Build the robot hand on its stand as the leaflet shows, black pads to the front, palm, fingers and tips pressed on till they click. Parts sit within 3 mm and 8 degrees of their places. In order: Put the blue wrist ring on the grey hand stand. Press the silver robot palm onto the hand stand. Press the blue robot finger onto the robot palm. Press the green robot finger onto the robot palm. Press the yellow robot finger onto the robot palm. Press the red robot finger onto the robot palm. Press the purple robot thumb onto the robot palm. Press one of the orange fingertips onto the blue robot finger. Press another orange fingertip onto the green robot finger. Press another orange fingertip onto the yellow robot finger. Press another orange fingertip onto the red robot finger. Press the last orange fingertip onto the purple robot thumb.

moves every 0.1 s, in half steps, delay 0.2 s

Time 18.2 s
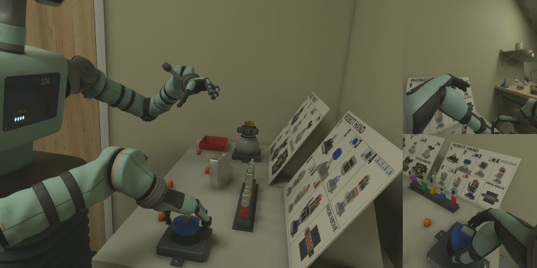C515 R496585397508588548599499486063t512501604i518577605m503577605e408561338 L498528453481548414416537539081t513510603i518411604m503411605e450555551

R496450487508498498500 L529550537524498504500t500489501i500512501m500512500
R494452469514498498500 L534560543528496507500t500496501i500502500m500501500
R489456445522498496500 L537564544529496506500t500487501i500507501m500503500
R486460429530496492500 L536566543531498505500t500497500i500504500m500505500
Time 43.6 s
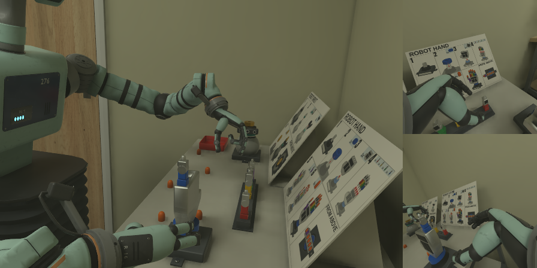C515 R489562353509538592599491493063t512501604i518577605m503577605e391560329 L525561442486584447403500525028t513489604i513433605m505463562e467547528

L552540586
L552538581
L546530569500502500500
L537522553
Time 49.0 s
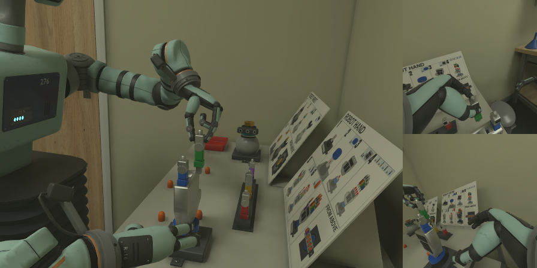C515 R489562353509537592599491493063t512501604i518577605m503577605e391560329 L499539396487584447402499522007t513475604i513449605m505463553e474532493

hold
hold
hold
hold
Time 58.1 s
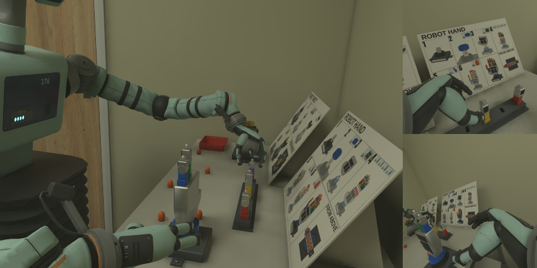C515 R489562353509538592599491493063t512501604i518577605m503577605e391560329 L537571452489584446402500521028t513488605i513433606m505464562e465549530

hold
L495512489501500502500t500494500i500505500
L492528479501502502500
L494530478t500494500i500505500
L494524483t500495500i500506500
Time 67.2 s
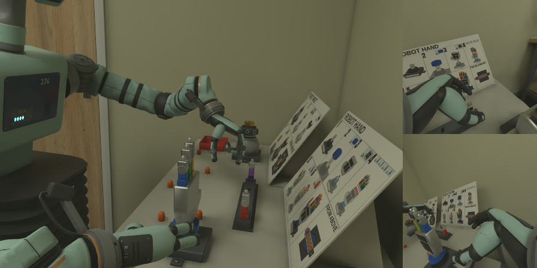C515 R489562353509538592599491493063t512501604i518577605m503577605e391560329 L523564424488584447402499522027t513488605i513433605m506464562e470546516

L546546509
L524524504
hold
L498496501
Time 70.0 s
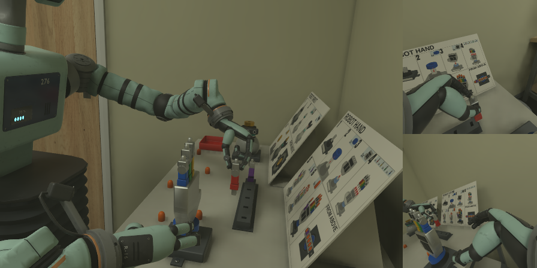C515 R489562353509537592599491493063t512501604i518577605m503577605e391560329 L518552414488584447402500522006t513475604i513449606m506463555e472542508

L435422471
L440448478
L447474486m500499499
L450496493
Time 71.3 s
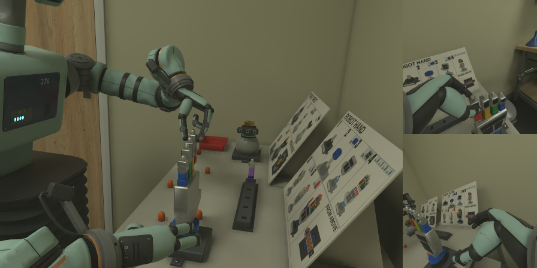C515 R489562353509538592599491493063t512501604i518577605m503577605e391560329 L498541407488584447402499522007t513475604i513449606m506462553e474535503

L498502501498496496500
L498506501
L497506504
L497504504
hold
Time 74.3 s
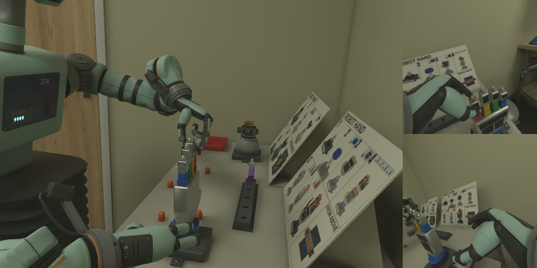C515 R489562353509538592599491493063t512501604i518577605m503577605e391560329 L498546406490584447402501519012t513478605i513445606m506463553e473538504

Lm499500505
L496492502t500501500i500498500m499500504
L496474502t500506500i500493500m500500502
L498456505t500508500i500492500m500500502
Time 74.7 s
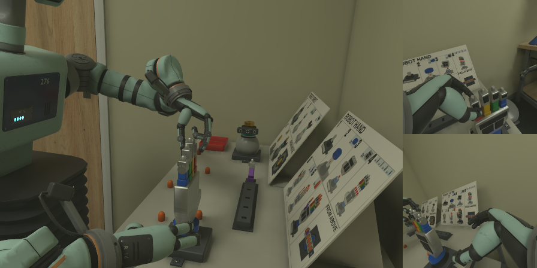C515 R489562353509538592599491493063t512501604i518577605m503577605e391560329 L498545406490584447402501520016t513481605i513441606m505464561e474538504

L505450520
L512456539
L526474563
L539496581
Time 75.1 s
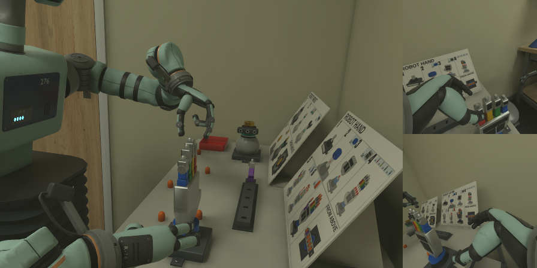C515 R489562353509537592599491493063t512501604i518577605m503577605e391560329 L499537410490584447402501519026t513488605i513434606m505464562e475533506

L545518585
L546534582
L546544578
L547548575
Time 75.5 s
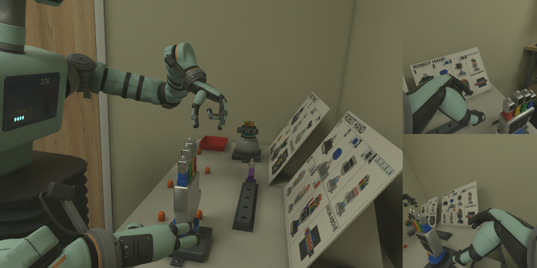C515 R489562353509538592599491493063t512501604i518577605m503577605e391560329 L510542430490584446402501520027t513488605i513433606m505464562e472536521

L546550573e475538545
L547550575e473536540
L547550575
L545546576
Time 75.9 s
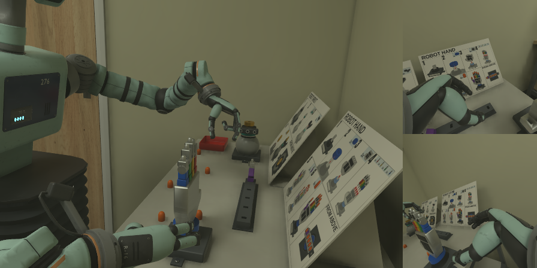C515 R489562353509538592599491493063t512501604i518577605m503577605e391560329 L521553446490584446402501520027t513488605i513433606m505464562e466544533

L546546578
L546544578
L546542578
L547540579
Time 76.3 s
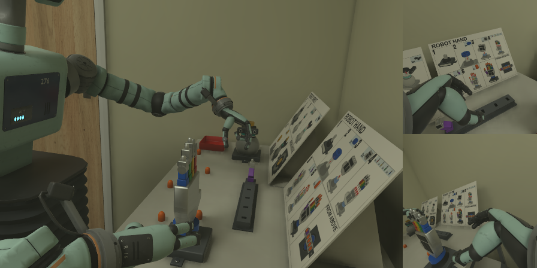C515 R489562353509538592599491493063t512501604i518577605m503577605e391560329 L530563461490584446402501520027t513488605i513433606m505464562e461548540

L546534582500498500500
L543532579
L536526567
L527520551
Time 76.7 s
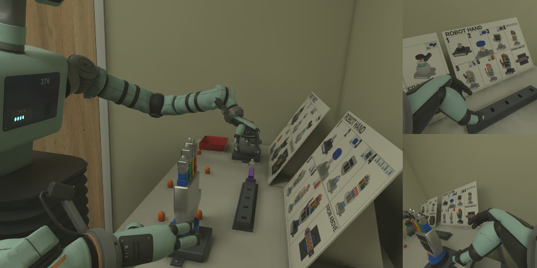C515 R489562353509538592599491493063t512501604i518577605m503577605e391560329 L540571478490584446402500519027t513488605i513433606m505464562e459549543

L514508529
hold
hold
hold
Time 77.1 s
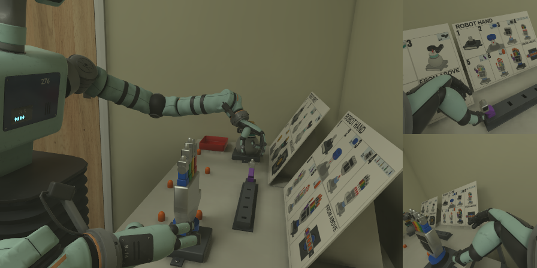C515 R489562353509538592599491493063t512501604i518577605m503577605e391560329 L545574486490584446402500519027t513488605i513433606m505464562e459549543

L498498501
hold
hold
hold
hold
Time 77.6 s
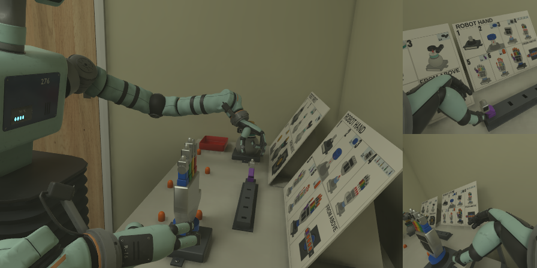C515 R489562353509538592599491493063t512501604i518577605m503577605e391560329 L545574485490584446402500519027t513488605i513433606m505464562e459549543

L497496499
hold
L497496499
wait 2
L495512489501504502500t500496500i500503500
L494528478501506502500t500494500i500505500
L493530477i500506500
L493524481t500495500i500506500
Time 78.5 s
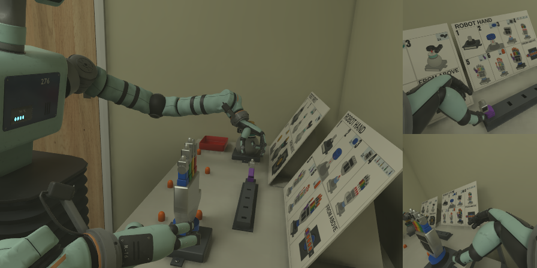C515 R489562353509538592599491493063t512501604i518577605m503577605e391560329 L544578483488584447402499521023t513486605i513436606m505464562e459550541

L496510491t500496500i500507500
L496500497t500496500i500507500
Lt500496500i500507500
Lt499495500i500507500
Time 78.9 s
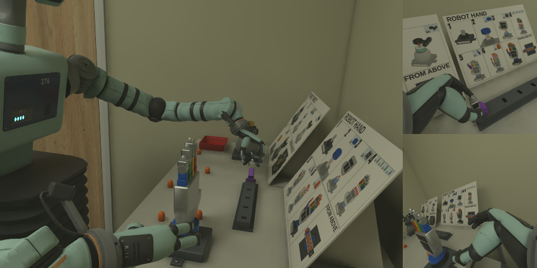C515 R489562353509538592599491493063t512501604i518577605m503577605e391560329 L543581480488584447402499522014t513480605i513444606m505464562e459552540

Lt499495500i500507500
Lt500495500i501507500
Lt500497499i500505498
Lt501493498i501509497m500500498
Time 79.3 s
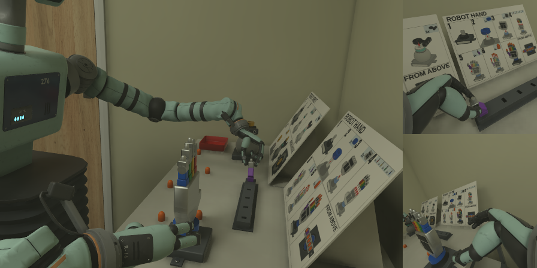C515 R489562353509538592599491493063t512501604i518577605m503577605e391560329 L543581480488584447402499522008t513477605i513449607m505464562e459552540

L498494501t501490497i502510496m500500497
L498476501
L497456499t501489497i502511496m500500497
L490450489m500500497
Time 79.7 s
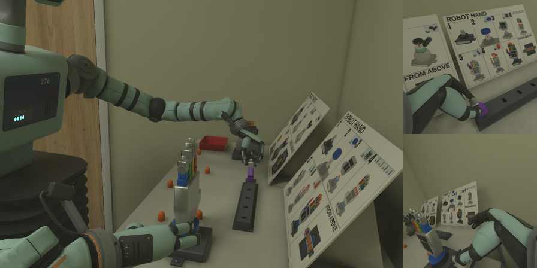C515 R489562353509538592599491493063t512501604i518577605m503577605e391560329 L543580480488584447402499522007t513477605i514450606m505464560e459551540

L482450477
L469448455m500500497
L456448437
L452450428
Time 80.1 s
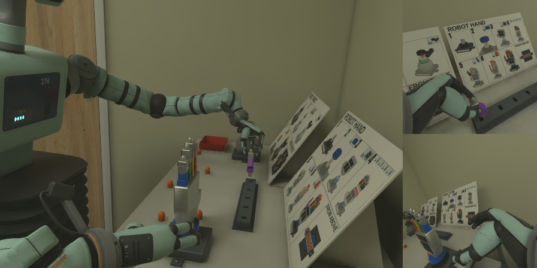C515 R489562353509538592599491493063t512501604i518577605m503577605e391560329 L541570476488584447402500521007t513477605i514450606m505464557e461548541

L450452424m500500498
L449456420e517496472
L446460420
L446464420m500499498
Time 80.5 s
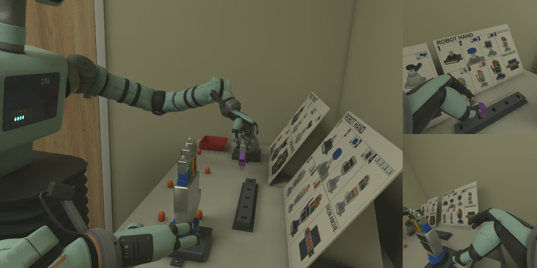C515 R489562353509538592599491493063t512501604i518577605m503577605e391560329 L531560460488584447402500521007t513477605i514450606m505463555e463545538

L446470420
L445476418
L446480415
L447486417
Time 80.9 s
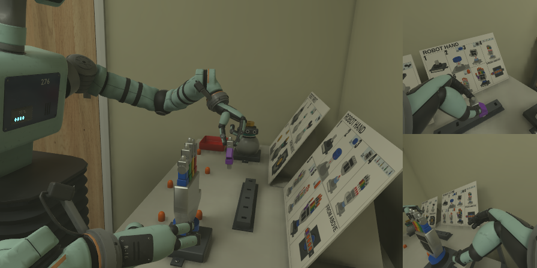C515 R489562353509538592599491493063t512501604i518577605m503577605e391560329 L518553439488584447402500521008t513477605i514450606m505462553e468544529

L447492421
L453500438
L458508458
L458514473
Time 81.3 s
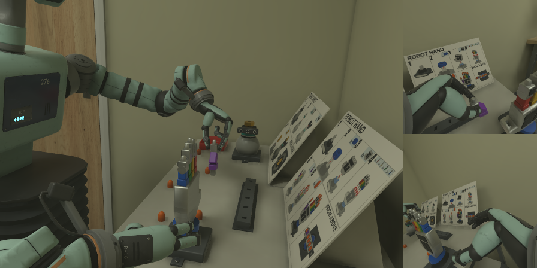C515 R489562353509538592599491493063t512501604i518577605m503577605e391560329 L508552423488584447402500521008t513477605i514450606m505462553e471543517

L464518486
L477510493
L491502500500502500500
hold
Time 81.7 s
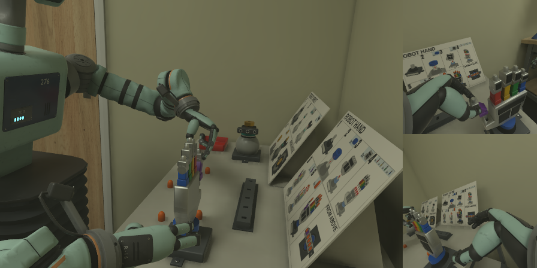C515 R489562353509538592599491493063t512501604i518577605m503577605e391560329 L500556417488584447402500521008t513477605i514450606m505462553e470546514

Lt502489498
hold
hold
hold
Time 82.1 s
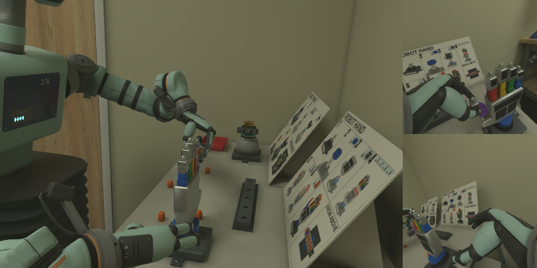C515 R489562353509538592599491493063t512501604i518577605m503577605e391560329 L500556417488584447402500522008t513477605i514451606m505462553e470546515

hold
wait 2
L500496504
hold
hold
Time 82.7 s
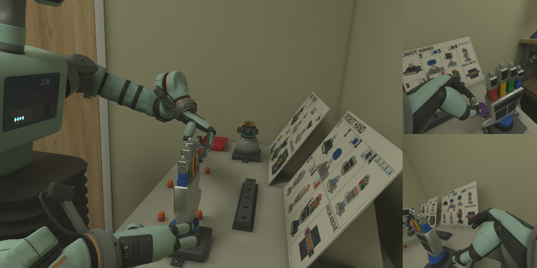C515 R489562353509538592599491493063t512501604i518577605m503577605e391560329 L500556417488584447403500522008t513477605i514451606m505462553e470546515

hold
L501498502499500507500
L503500501500500513500
L503500501
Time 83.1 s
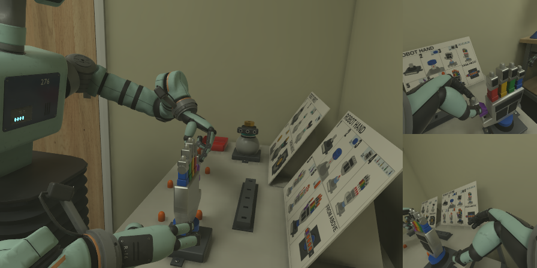C515 R489562353509538592599491493063t512501604i518577605m503577605e391560329 L501556417484583447403496522008t513477605i514451606m505462553e470546515

L501500502
L499502503
L496504502
L496502502
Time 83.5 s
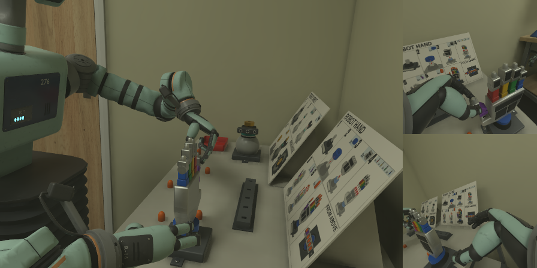C515 R489562353509538592599491493063t512501604i518577605m503577605e391560329 L501557417483583447403494522008t513477605i514451606m505462553e470546514

L499500503
L499498503
hold
hold
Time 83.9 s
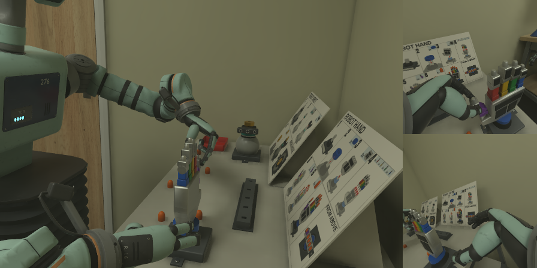C515 R489562353509538592599491493063t512501604i518577605m503577605e391560329 L501558417483583447403494522008t513477605i514451606m505462553e470546514

L499506503t502481494i502517494m500500501
L499516503t503472489i504526488
L499518503t504469486i506529485
L498514501t504469486i507530484
L496506502
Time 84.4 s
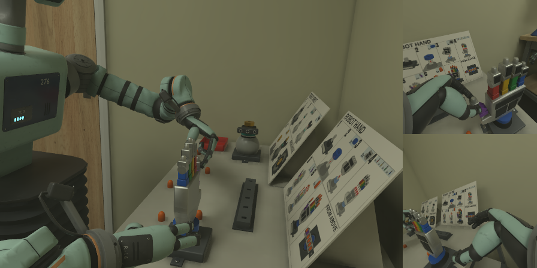C515 R489562353509538592599491493063t512501604i518577605m503577605e391560329 L501561417483583447403494522006t514475605i513451606m505463553e469548515

Lt503469486i506530484m500500499
hold
hold
L499498503
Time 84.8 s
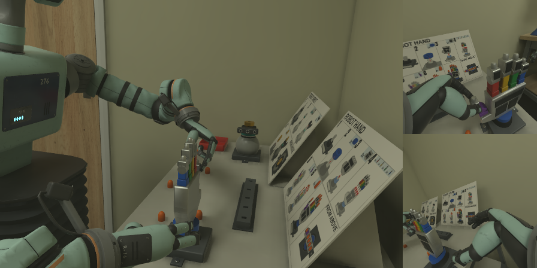C515 R489562353509538592599491493063t512501604i518577605m503577605e391560329 L501561417483583447403494522006t514476605i514451606m505462553e469549515

L499492503
L499492503
hold
hold
L499496503t502483495i503516494
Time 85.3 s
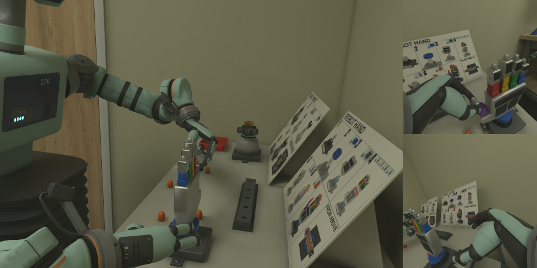C515 R489562353509538592599491493063t512501604i518577605m503577605e391560329 L501561417483583447403494522006t513476605i513451606m505463552e469548515

L499498503t500501500i500501500
Li499499500
Lt500501500i499499500
Lt500501499i500498499
Lt500502499i500498499
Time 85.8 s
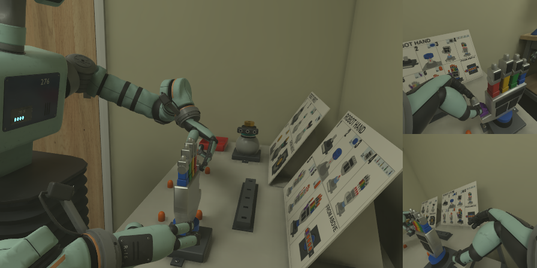C515 R489562353509538592599491493063t512501604i518577605m503577605e391560329 L501561417483583447403494522010t514479605i513449606m505463552e469548515

Lt499506499i499491499m500501504
Lt499504500i499492500m500501503
Lt499501500i499495500m500501506
Lt500497500m500500505
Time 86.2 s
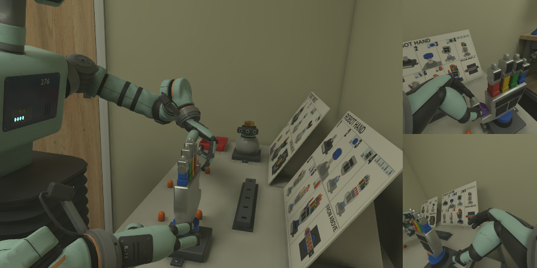C515 R489562353509538592599491493063t512501604i518577605m503577605e391560329 L501561417483583447403494522018t513483604i513442605m505464555e469548515

L499494503t499500500i500497500m500500503
L499476503t500507500i500491500m500500502
L498458505t500507500i500492500m500500502
L501456520505498497500m500500503
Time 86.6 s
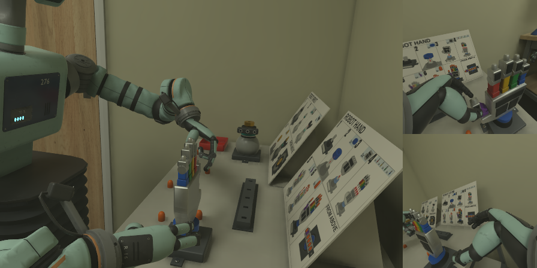C515 R489562353509538592599491493063t512501604i518577605m503577605e391560329 L501559417483583447403494522020t513483604i513438606m505464559e470547514

L504468536509498496500
L499512545513500494500
L494558547514500493500e482532531
L494584538514498493500
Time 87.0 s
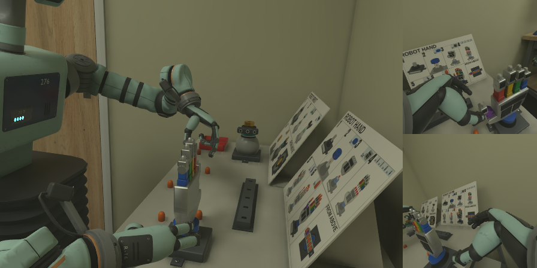C515 R489562353509537592599491493063t512501604i518577605m503577605e391560329 L501558425486588454402496521027t513488604i513433605m505464562e471543518

L497592526513498494500
L501596515513500494500
L506592508510500493500
L508578503508498494500
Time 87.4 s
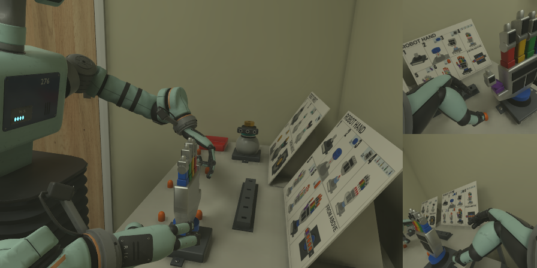C515 R489562353509538592599491493063t512501604i518577605m503577605e391560329 L501576430490592461402498520027t513488604i513433605m505464562e466553522

L508560498507498497500
L506530499505500497500
L500508500
hold
